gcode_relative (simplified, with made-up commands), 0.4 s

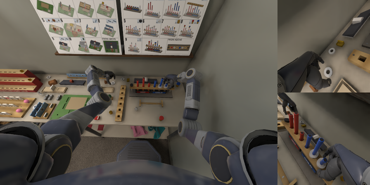R 578 -205 108, -9 19 -98, 91 41 0, 28, tips 15 16 124, 15 75 125, 6 43 69, -10 42 61, -22 40 56. L 672 270 38, -4 -9 -99, -92 38 0, 38, tips 15 -11 124, 15 -83 125, 6 -44 74, -10 -40 66, -21 -39 60. Base. Camera 106 2 700, 56 2 -83, 3 -100 0

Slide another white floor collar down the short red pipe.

T1 G91 G1 X-0.1 Y0.4 Z23.3 A0.0 B0.0 C0.0 S27.3
T1 M100 (thumb) 0.0 -0.4 1.0
T1 M100 (middle) 0.0 -0.1 2.2
T1 M100 (ring) 0.0 0.2 2.4
T1 M100 (little) 0.2 -0.2 1.4
T2 G91 G1 X0.3 Y-1.0 Z-0.8 A0.0 B0.0 C0.0 S37.8
